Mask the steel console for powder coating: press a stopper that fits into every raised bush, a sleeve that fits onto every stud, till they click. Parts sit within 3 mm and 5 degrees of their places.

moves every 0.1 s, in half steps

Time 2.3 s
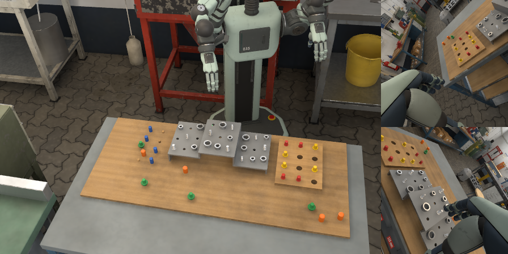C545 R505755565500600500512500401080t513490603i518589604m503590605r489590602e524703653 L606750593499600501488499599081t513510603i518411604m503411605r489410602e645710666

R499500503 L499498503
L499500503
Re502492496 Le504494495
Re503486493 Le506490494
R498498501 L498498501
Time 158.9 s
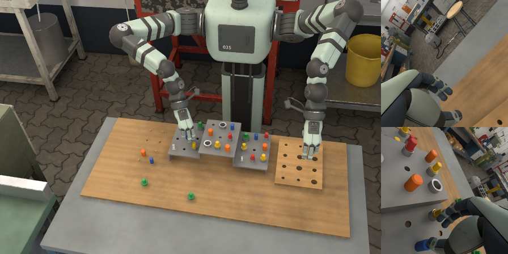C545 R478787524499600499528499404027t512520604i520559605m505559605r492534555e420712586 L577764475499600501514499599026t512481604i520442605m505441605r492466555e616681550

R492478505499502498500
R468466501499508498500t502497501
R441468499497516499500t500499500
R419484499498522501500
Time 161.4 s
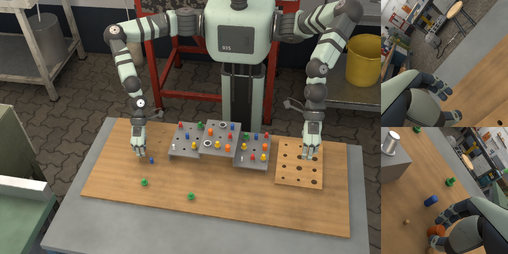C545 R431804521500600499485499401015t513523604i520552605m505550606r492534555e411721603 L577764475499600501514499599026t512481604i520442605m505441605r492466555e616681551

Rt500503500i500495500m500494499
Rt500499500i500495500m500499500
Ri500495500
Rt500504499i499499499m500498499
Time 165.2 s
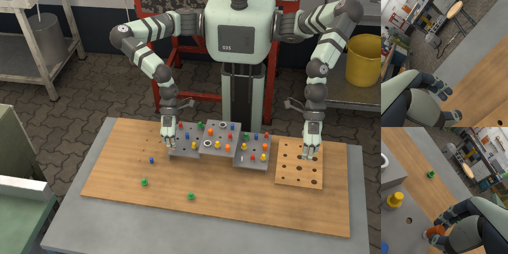C545 R463789516501600498485498401012t512524604i520549606m505548606r492535551e421712585 L577764475499600501514499599026t512481604i520442605m505441605r492466555e616681551

R501512502
R499506503
hold
hold
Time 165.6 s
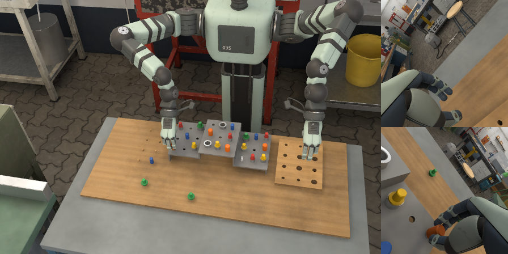C545 R463791516501600498485498401012t512524604i520549606m505548606r492535551e421713584 L577764475499600501514499599026t512481604i520442605m505441605r492466555e616681551

hold
R501500502t500502499i500499499m500499499
Rt500499500i500499500m500499500
Ri500501500m500501500
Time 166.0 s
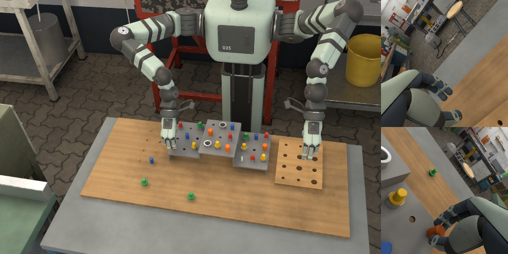C545 R463791516501600498485498401013t512523604i520549606m505549606r492535551e421713584 L577764475499600501514499599026t512481604i520442605m505441605r492466555e616681551

Rm500501500
Rt500499500i500502500m500502500
R499494503i500502500m500502500
R499484503t500495500i500505500m500505500
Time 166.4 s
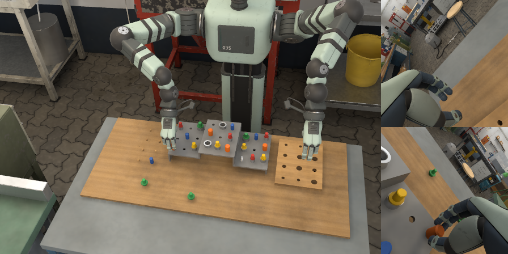C545 R463791516501600498485498401016t512522604i520551606m505551606r492535551e421713584 L577764475499600501514499599026t512481604i520442605m505441605r492466555e616681551

R500472500t500493500i500511500m500510500r500499502
R500472496503500501500i500509500r500499503
R500480488504500502500t500498500r500499503
R499490479t501501500r500500502
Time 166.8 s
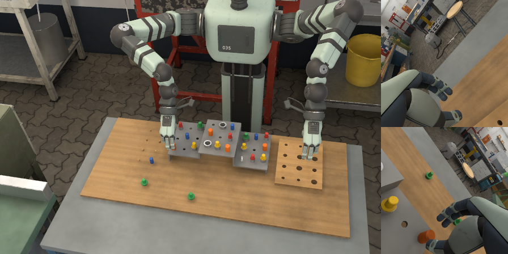C545 R463786514500600499485499401031t512516604i520560606m505560606r492534554e422710584 L577764475499600501514499599026t512481604i520442605m505441605r492466555e616681551

R496498474t501502500r500500502
R497504483
R500510496t500501500
R499520503
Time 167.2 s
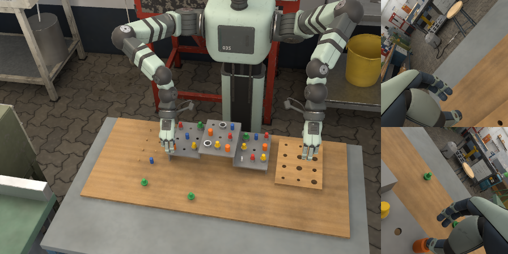C545 R462787511500600499485499401030t513518604i520560606m505560606r492534556e424710582 L577764475499600501514499599026t512481604i520442605m505441605r492466555e616681551

R500526504
R499528506
hold
hold
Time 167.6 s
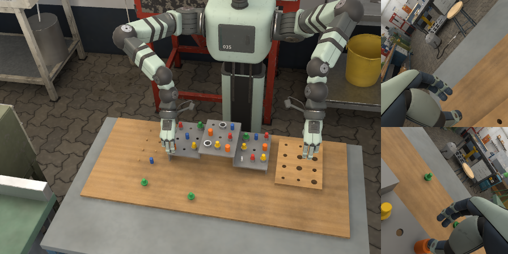C545 R463787511501600499485499401030t511518604i520560606m505560606r492534556e424711581 L577764475499600501514499599026t512481604i520442605m505441605r492466555e616681550

Rt503501501
R494522506t502501501i500498499m500498499
R494502506t502500500
R492482505t502504500i500496499m500496499r500500499
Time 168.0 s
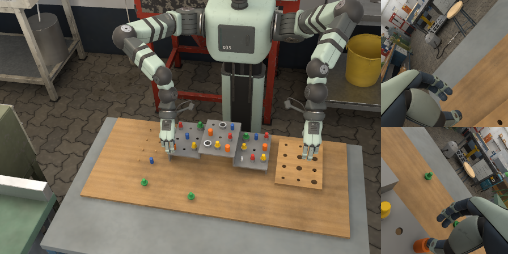C545 R462787511500600500485500401028t512518604i520559605m505559605r492534556e424710581 L577764475499600501514499599026t512481604i520442605m505441605r492466555e616681550

R472480504t501505499i500496499r500500497e483500522
R448490504i500497500
R430514506t500504500m500498500
R427532504t499497501i500503501m500502501r500500502
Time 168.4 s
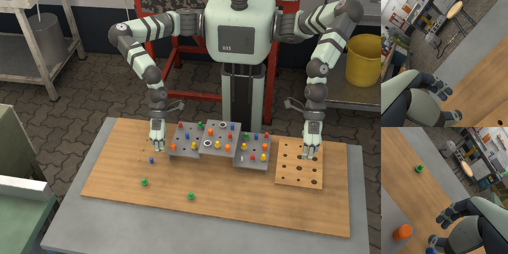C545 R451787511500600499485499401020t513523604i520555605m505556605r492534553e420711587 L577763475499600501514499599026t512481604i520442605m505441605r492466555e616681551

R433546502t499498501
R443546500
R462538500m500501500
R479528501
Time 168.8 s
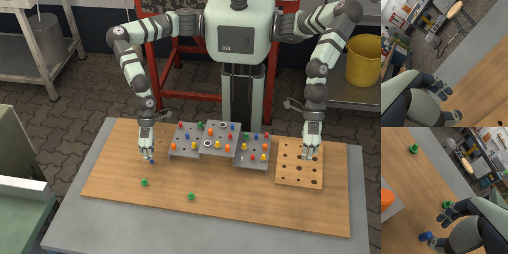C545 R441796511500600499485499401025t512521604i520558605m505558606r492534555e416716592 L577764475499600501514499599026t512481604i520442605m505441605r492466555e616681551

R493516504
R499504503
hold
hold
R501516502t500502500i500498500m500498500
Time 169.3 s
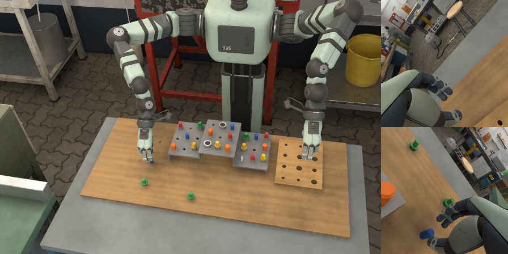C545 R440798511500600499485499401025t512520604i520558605m505558605r492534555e416718592 L577764475499600501514499599026t512481604i520442605m505441605r492466555e616681551

R501532502t500505500i500495500m500495500
R502532503i500495500m500495500
R501520502t500504500i500495500m500495500
R501510502t500504500i500494500m500495500
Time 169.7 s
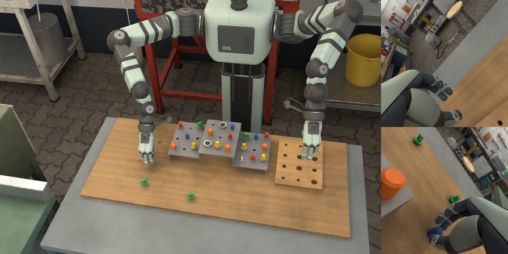C545 R440804511500600499485499401015t512525604i520553605m505553605r492534555e416720591 L577764475499600501514499599026t512481604i520442605m505441605r492466555e616681551

Rt500504500i500494500m500495500
Rt500504500i500494500m500494500
Rt500499500i500494500m500494500
Rt500502499i500498499m500499499
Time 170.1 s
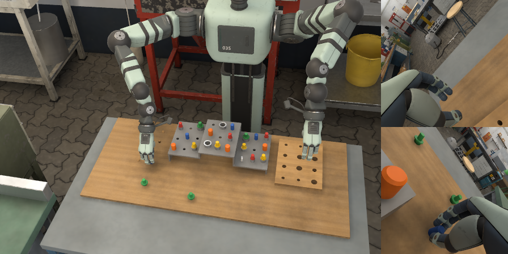C545 R440804511500600499485499401008t512526605i520548606m505548606r492534555e417720590 L577764475499600501514499599026t512481604i520442605m505441605r492466555e616681551

Rt501508498i499497499m500498498r500500499
Rr500500497
Rt501509498i499498499m500497499
R501496502t500507498i499496498
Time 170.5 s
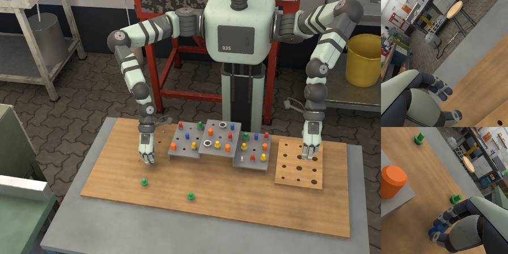C545 R440804511500600499485499401007t513528604i520548606m505548605r492534553e417720590 L577764475499600501514499599026t512481604i520442605m505441605r492466555e616681551

R501478502r500500498
R504456502m500496498r500500498e497488507
R522436501500498500500
R546426497500494500500r500501498
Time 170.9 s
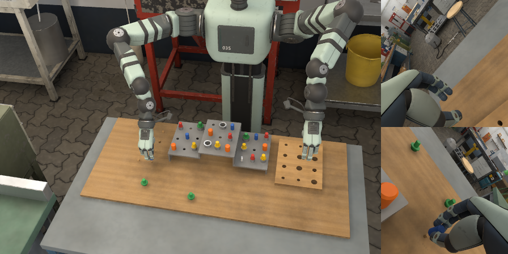C545 R442796511500600499485499401007t513528604i520547605m505548605r492534551e416718592 L577764475499600501514499599026t512481604i520442605m505441605r492466555e616681551

R571424493500490500500
R590432493500486500500
R599444492500486500500
R605454491500486500500e545472448
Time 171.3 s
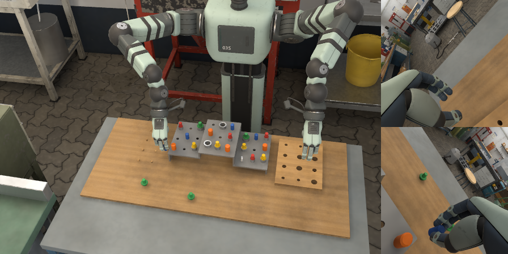C545 R459782509500600499494499400007t513528604i520547605m505548605r492535549e422709585 L577764475499600501514499599026t512481604i520442605m505441605r492466555e616681551

R608464491500484500500e550478445
R611468492500484500500e558476445
R610468490500484500500e563478446
R610470490500484500500e567480449
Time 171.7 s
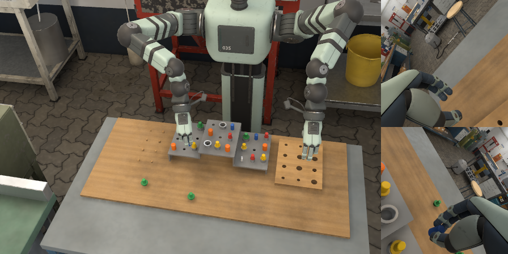C545 R482776506500600499505499400007t513528604i520547605m505548605r492535549e433704574 L577764475499600501514499599026t512481604i520442605m505441605r492466555e616681551

R611470492500484500500e569482452
R609472493500484500500
R611482492500484500500
R610496490500484500500
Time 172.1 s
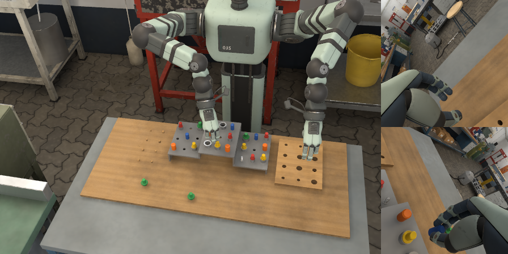C545 R505770504500600500517500401007t513528604i520547605m505548605r492535549e448700565 L577764475499600501514499599026t512481604i520442605m505441605r492466555e616681551

R608516491500484500500
R601536491499486498500e575532462
R575558495499488498500
R541570498
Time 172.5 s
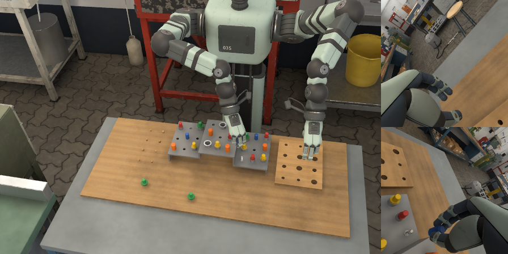C545 R526777502500600500527500404007t513528604i520547605m505548605r492535549e463704558 L577764475499600501514499599026t512481604i520442605m505441605r492466555e616681551

R515564502
R504548502
R499524503
hold
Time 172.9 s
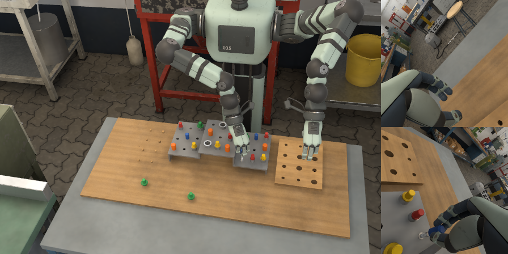C545 R528788501500600500528500404007t513528604i520547605m505548605r492535549e466710555 L577764475499600501514499599026t512481604i520442605m505441605r492466555e616681551

hold
hold
hold
R497498502t499507498i499497499m500497499
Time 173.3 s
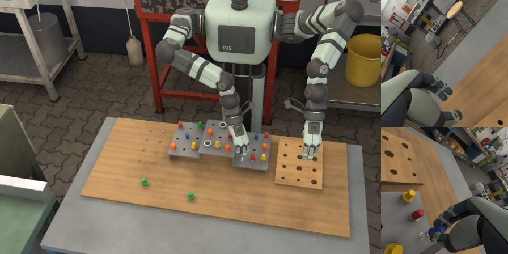C545 R528788501501600500527499404007t513528604i520547605m505548605r492535549e466710555 L577764475499600501514499599026t512481604i520442605m505441605r492466555e616681551

R495498503
R498498504500498500500
hold
R499498503500500500500
hold
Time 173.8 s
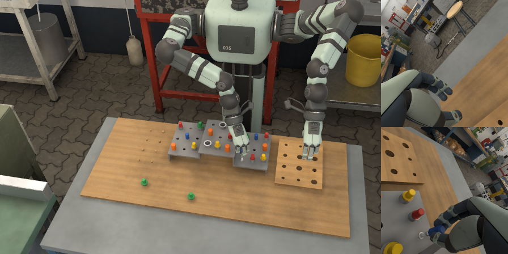C545 R528788501500600500528500404007t512528604i520547605m506548606r492535549e466710555 L577764475499600501514499599026t512481604i520442605m505441605r492466555e616681551

R498502504498500501500
R498510504496500500500
R499516503496500500500
R498516501
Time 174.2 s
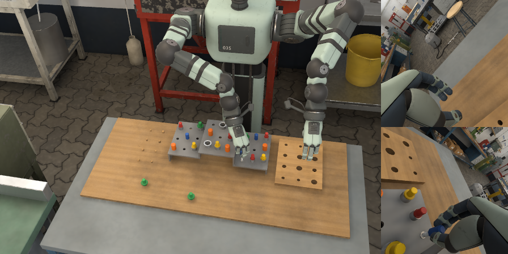C545 R528790501500600498528498404007t512528604i520547605m506548606r492535549e466711555 L577764475499600501514499599026t512481604i520442605m505441605r492466555e616681551

R498518501
R498520504
R499520503
R499516503
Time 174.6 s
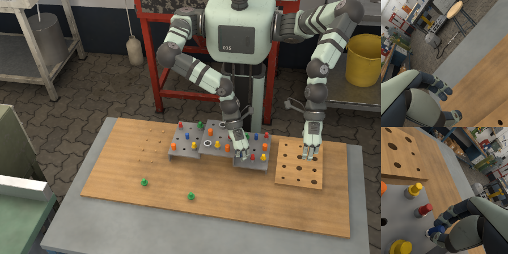C545 R528795501500600498528498404007t512528604i520547605m506548606r492535549e467714555 L577764475499600501514499599026t512481604i520442605m505441605r492466555e616681551

R498510504
hold
hold
R498498501t501507498i500498499m499496498
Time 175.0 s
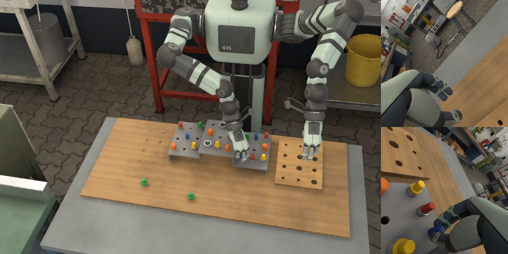C545 R528796501500600498528498404007t512528604i520547605m506548606r492535549e467715555 L577764475499600501514499599026t512481604i520442605m505441605r492466555e616681551

hold
Rt500503499i500499500m500498499
R499500503t499500500i499500500m501500500
Rt499499500m501501500
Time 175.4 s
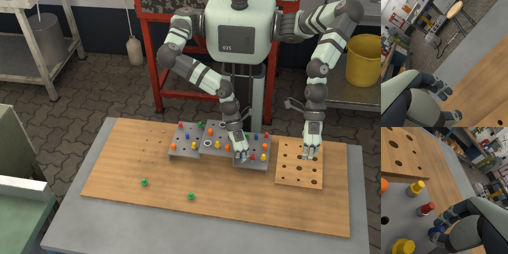C545 R528796501500600498528498404008t512527604i520548606m506549606r492535549e467715555 L577764475499600501514499599026t512481604i520442605m505441605r492466555e616681551

Ri500501500m500501500
Rt500499500i500501500m500501500
Rt500499500i500502500m500502500
R498490504t500495500i500506500m500506500
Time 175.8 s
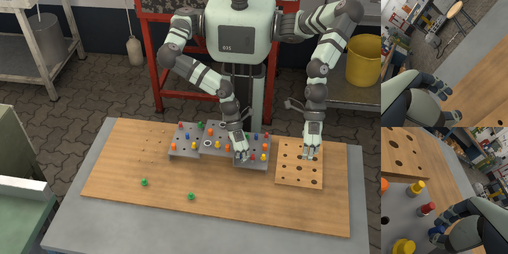C545 R528796501500600498528498404011t512526605i520550605m506551606r492535549e467715555 L577764475499600501514499599026t512481604i520442605m505441605r492466555e616681551

R497476502t500492500i500510500m500510500r500499503e494496501
R499470498t500494500i500508500m500508500r500499504
R502476492504500500500t500498500m500504500r500499505
R505484485i500501500
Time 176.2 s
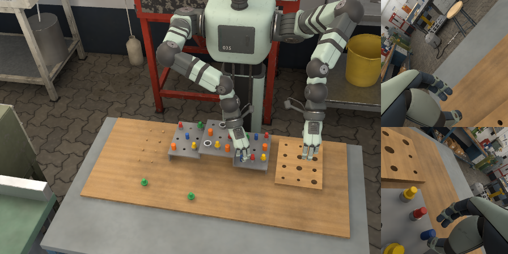C545 R528791500500600499528499404026t512520605i520559605m506559606r492534554e466713555 L577764475499600501514499599026t512481604i520442605m505441605r492466555e616681551

R507492477r500500502
R506500480
R501508490r500500501
R498516501
